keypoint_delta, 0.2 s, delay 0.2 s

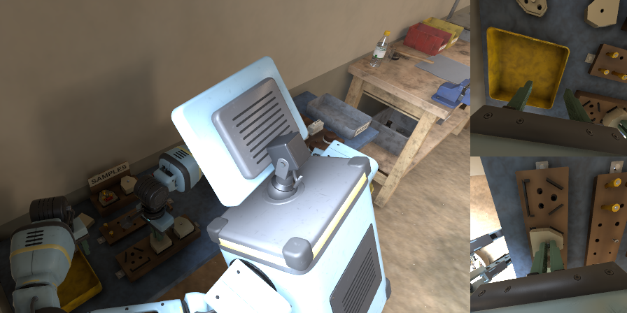R -174 899 588, 0 100 0, -78 0 63, 7. L -391 875 489, 1 100 0, 74 0 67, 62. Base. Camera 973, 5 68 73, 100 -7 0

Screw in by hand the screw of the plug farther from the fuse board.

R499501500478501495521501500 L499500500 B500500500
